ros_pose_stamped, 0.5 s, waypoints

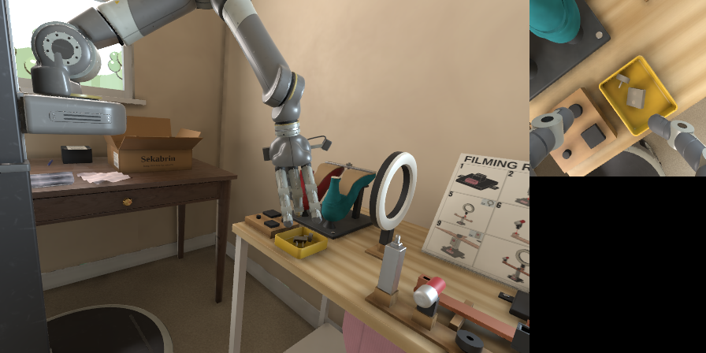R 450 -436 111, 22 -9 -97, -68 -73 -8, 83, tips 0 -62 176, 30 124 157, 0 45 175, -30 124 157. Base. Camera -63 -826 312, 69 69 -22, 72 -69 8
pose: {position: {x: 0.4501, y: -0.4357, z: 0.1110}, orientation: {x: 0.921, y: -0.369, z: 0.121, w: 0.003}}
gripper: {position: 0.0833}
thumb: {thumb_x: 0.0000, thumb_y: -0.0620, thumb_z: 0.1757}
index: {index_x: 0.0303, index_y: 0.1244, index_z: 0.1571}
middle: {middle_x: 0.0000, middle_y: 0.0446, middle_z: 0.1749}
ring: {ring_x: -0.0303, ring_y: 0.1243, ring_z: 0.1571}
base: {forward: 0.0000, left: 0.0000, turn_left: 0.000}

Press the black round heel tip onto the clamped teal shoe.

pose: {position: {x: 0.4569, y: -0.4208, z: 0.1085}, orientation: {x: 0.861, y: -0.501, z: 0.090, w: 0.003}}
gripper: {position: 0.0446}
thumb: {thumb_x: 0.0000, thumb_y: -0.0419, thumb_z: 0.1657}
index: {index_x: 0.0303, index_y: 0.1238, index_z: 0.1576}
middle: {middle_x: 0.0000, middle_y: 0.0232, middle_z: 0.1604}
ring: {ring_x: -0.0303, ring_y: 0.1238, ring_z: 0.1576}
base: {forward: 0.0001, left: 0.0000, turn_left: 0.000}
